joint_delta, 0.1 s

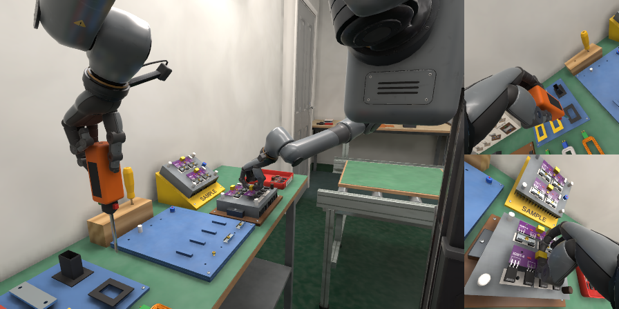R joints 10 45 -57 113 -6 -71 83, 469 -158 54, 1 -1 -100, 97 -23 1, 1, tips 17 33 107, 25 57 109, 6 45 63, -13 42 57. L joints 73 115 -90 115 -94 36 -152, 484 389 290, -3 -2 -100, -100 -9 3, 35, tips 15 -20 124, 26 -71 125, 6 -73 124, -14 -43 57. Torso joints 807. Base. Camera 39 665 414, 51 -82 -24, -85 -52 -2

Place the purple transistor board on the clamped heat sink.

R493505495493478527504499t502510496i499490494m500500500r500499501 L501501501502500502500485t509449475i498528490m500527487r500500500 B500500500
